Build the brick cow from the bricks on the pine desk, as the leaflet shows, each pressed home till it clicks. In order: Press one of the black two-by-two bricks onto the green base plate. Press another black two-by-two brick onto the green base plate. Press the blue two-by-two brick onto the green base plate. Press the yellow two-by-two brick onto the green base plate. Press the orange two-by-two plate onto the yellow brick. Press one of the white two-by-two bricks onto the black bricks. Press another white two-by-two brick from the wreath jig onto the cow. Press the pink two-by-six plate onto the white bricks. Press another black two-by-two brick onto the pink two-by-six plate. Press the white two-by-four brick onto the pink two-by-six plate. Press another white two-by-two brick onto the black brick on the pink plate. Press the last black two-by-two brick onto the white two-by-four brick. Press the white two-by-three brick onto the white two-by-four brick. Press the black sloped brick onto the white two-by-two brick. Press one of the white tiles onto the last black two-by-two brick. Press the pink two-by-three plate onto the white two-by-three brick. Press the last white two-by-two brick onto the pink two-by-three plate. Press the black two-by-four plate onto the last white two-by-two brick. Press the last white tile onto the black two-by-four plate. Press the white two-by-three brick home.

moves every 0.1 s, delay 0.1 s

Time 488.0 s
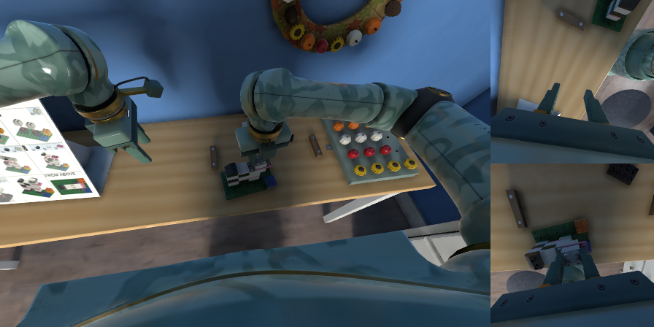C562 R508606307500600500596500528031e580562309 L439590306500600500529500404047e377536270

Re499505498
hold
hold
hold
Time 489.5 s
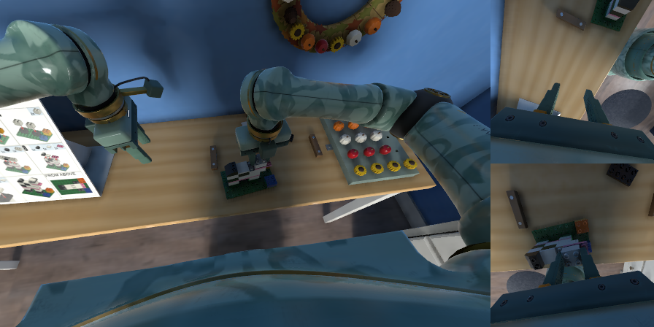C562 R508606308500600500596500528031e580562309 L439590306500600500529500404047e378536270

hold
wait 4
R500499501
R500497501
R500497501
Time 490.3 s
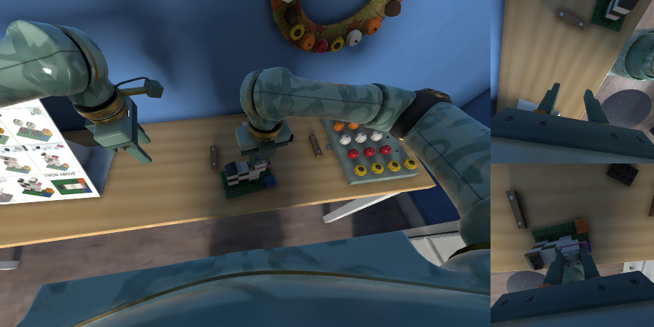C562 R508605308500600500596500528031e580562309 L439590306500600500529500404047e378536270

hold
hold
hold
R500501500
R500502500
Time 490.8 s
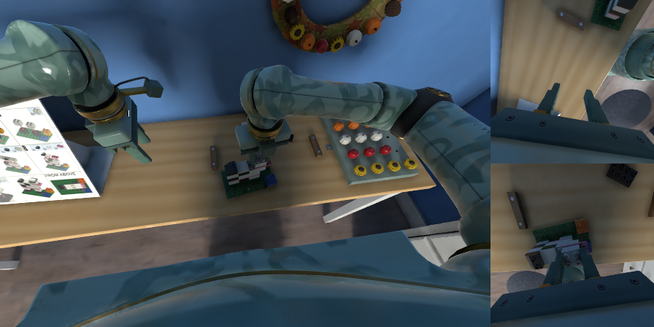C562 R508605308500600500596500528031e580562309 L439590306500600500529500404047e378536270

R500502499
R500502499
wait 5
R500505499
R500508499
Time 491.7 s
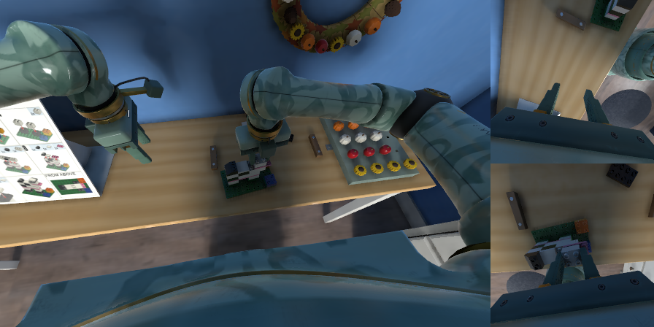C562 R508606308500600500596500528031e580562309 L439590306500600500529500404047e377537270

R500510499
R500510499
R500511499
R500510499
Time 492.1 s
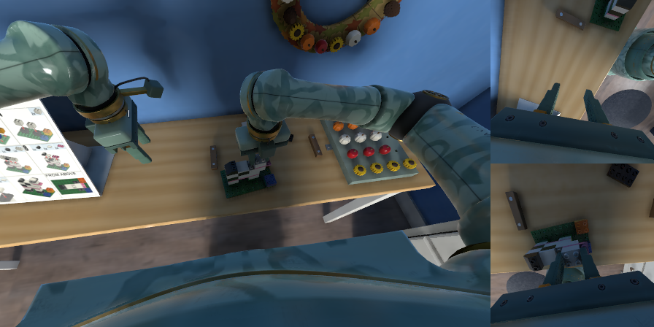C562 R508607309500600500596500528031e580563309 L439590306500600500529500404047e377537271

R500506499
R500502499
hold
R500501499
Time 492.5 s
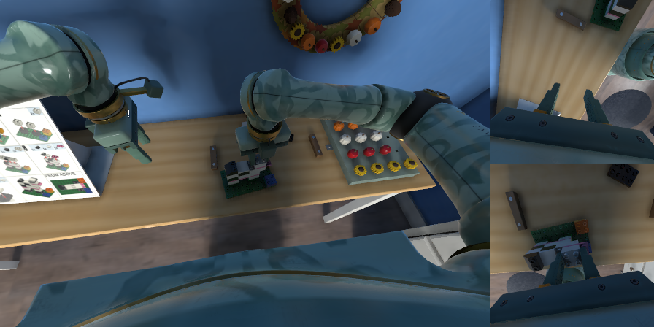C562 R508606308500600500596500528031e580562309 L439590306500600500529500404047e378537270

hold
hold
R500501499500500500511
hold
hold
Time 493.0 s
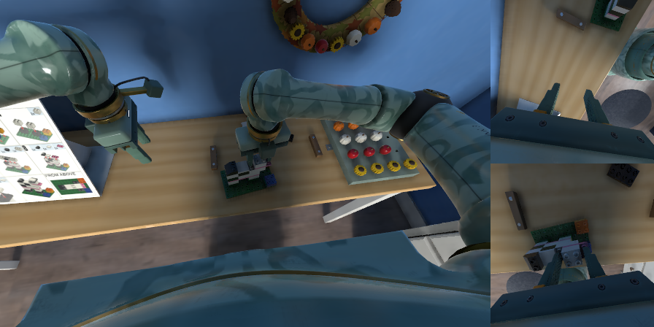C562 R508607308500600500596500528042e580563308 L439590306500600500529500404047e378536270

hold
R500497499
R500492500e499496502
R501484502500499500505e500491504
R504478504500497500500e502485505
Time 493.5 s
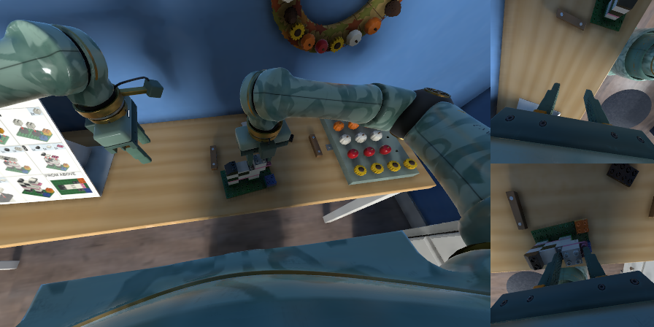C562 R508604308500600500596500528042e580561309 L439590306500600500529500404047e378536270

R509479512500493500500e507486503
R516487522500487500500e512494498
R522497532500481500500e516505493
R526506540500476500500e515515488
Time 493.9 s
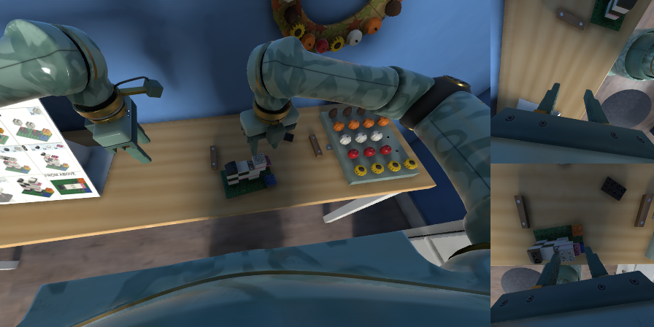C562 R513597316499600500591500542047e585558309 L439590306500600500529500404047e378536270

R528511543500472500500e511521487
R528515542501471499500e507523487
R527520540501471499500e502525487
R526523539501472500500e497526487
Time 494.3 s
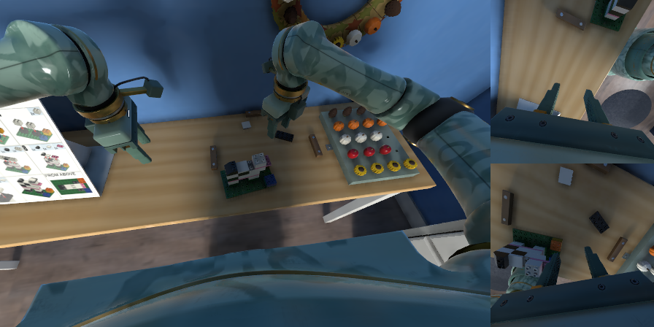C562 R523602332499600499570501571047e588565305 L439590306500600500529500404047e377536270

R523525533501476500500e493526488
R518525525501481499500e491523490
R511524516501487499500
R505521509501491500500
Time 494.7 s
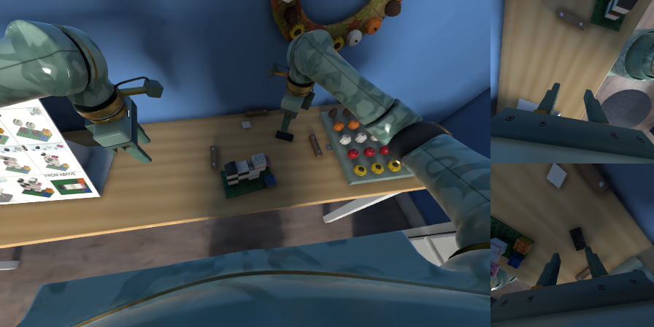C562 R533612346500600499541501591047e586575300 L439590306500600500529500404047e377536270

R502516504502495500500
R501512501
R500507499
R499502499500500500500
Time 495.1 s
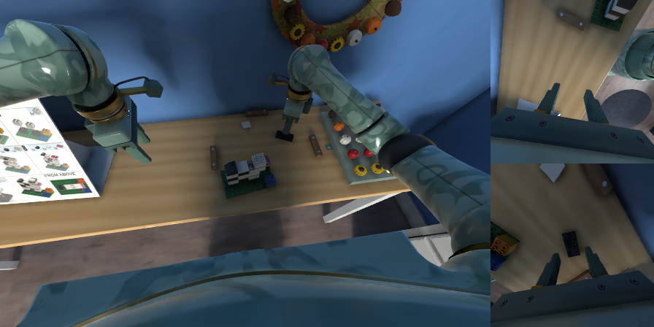C562 R535620348500600500533500594047e584580297 L439590306500600500529500404047e377536270

hold
hold
hold
hold
R500507500
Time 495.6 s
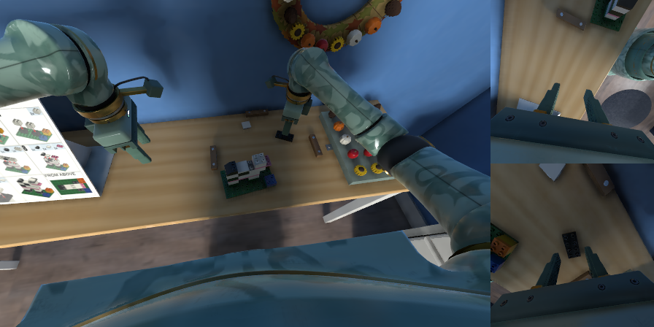C562 R535620348500600500533500594047e584580297 L439590306500600500529500404047e377536270

R500515500
R500522499
R499524499
R500520500
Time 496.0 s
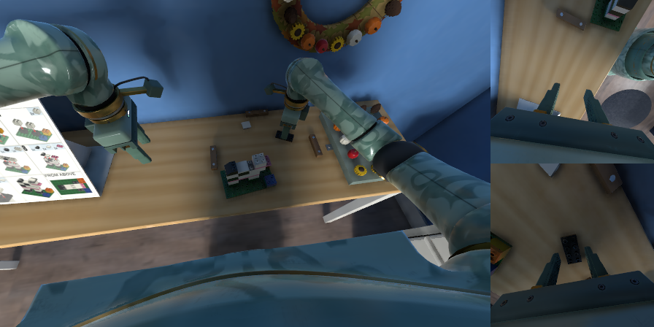C562 R535629348500600500533500594047e582584294 L439590306500600500529500404047e377536270

R500513500
R500506499
hold
hold
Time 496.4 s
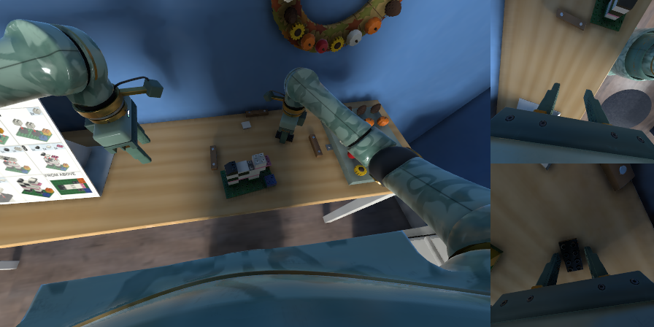C562 R535632348500600500533500594046e581586293 L439590306500600500529500404047e378536270

R500500500500500500460
R500500500500500500460
R500500500501501500461
hold
R500501500500500500500
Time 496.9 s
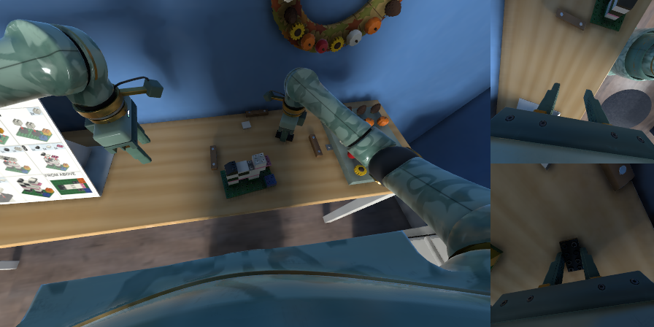C562 R535632348500600500534500594031e581586293 L439590306500600500529500404047e378536270

hold
hold
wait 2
R500495499e499501499
R500487499
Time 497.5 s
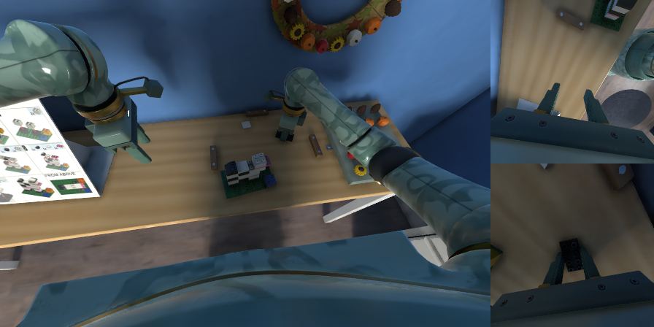C562 R535632348500600500533500594031e581586293 L439590306500600500529500404047e378536270

R498475497500504500500
R496466493500510500500
R490462485500515500500
R485461477499520500500
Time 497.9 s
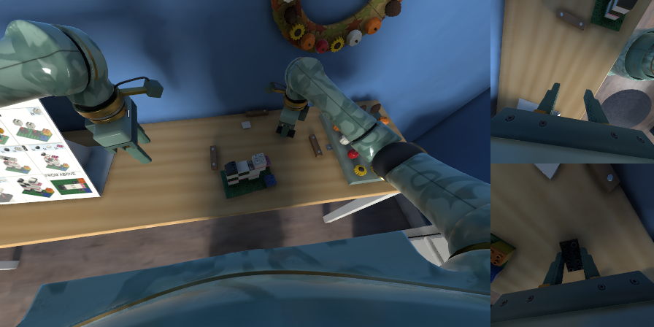C562 R534623347500600501540500592031e583583295 L439590306500600500529500404047e377536270

R480463469499524500500
R476466462499528500500
R473470457498530500500
R472474456498530500500e496471517
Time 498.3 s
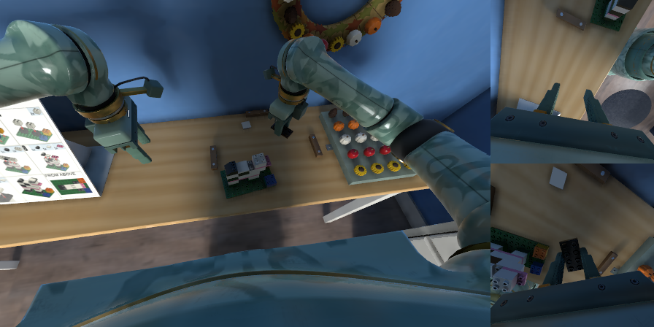C562 R524606333500600501573499569031e587567304 L439590306500600500529500404047e377536270

R473478459498526501500
R476483463499521501500
R481488469499516500500
R484492474499512500500
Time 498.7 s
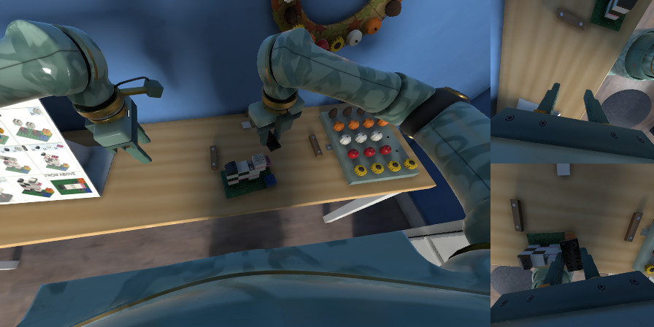C562 R513597316500600501592500539031e583557310 L439590306500600500529500404047e378536270

R487498481499509500500
R491503487499506500500
R495507493500503500500e495508499
R498509497
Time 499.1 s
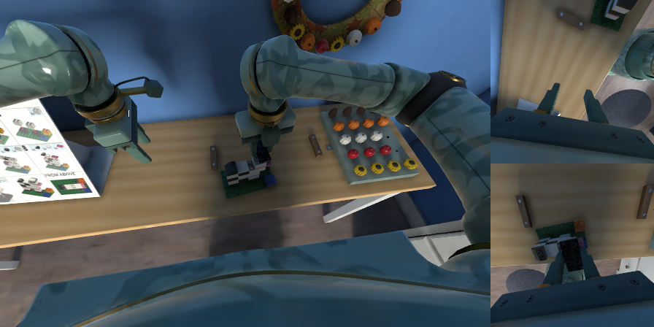C562 R508597309500600499596500529031e580556311 L439590306500600500529500404047e378536270

R500507499
R500504500
R500502500
hold
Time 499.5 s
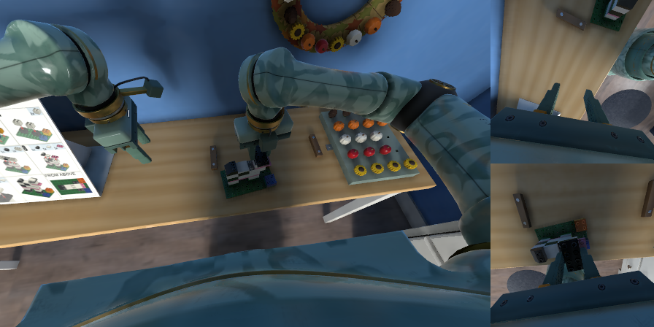C562 R508600309500600500596500528031e579559310 L439590306500600500529500404047e378536270

hold
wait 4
R501502499500501501500
R501505499
R500505499
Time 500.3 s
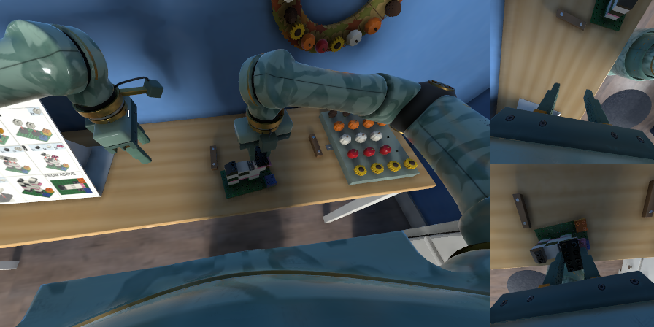C562 R508601308500600500596501527031e580560310 L439590306500600500529500404047e378536270

R500504500
R500503500
R500502499
R500501499
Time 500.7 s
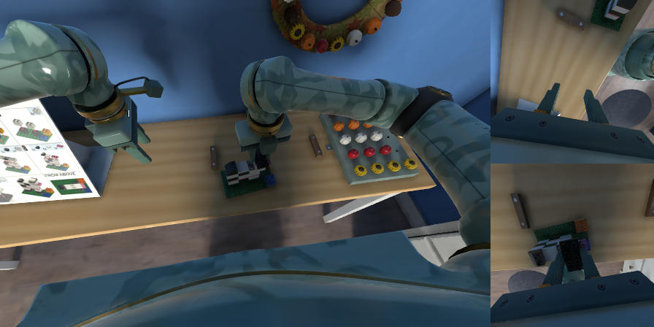C562 R508602309499600500596501527031e580561309 L439590306500600500529500404047e377536270

hold
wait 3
R500505500
R500508499
R500509499
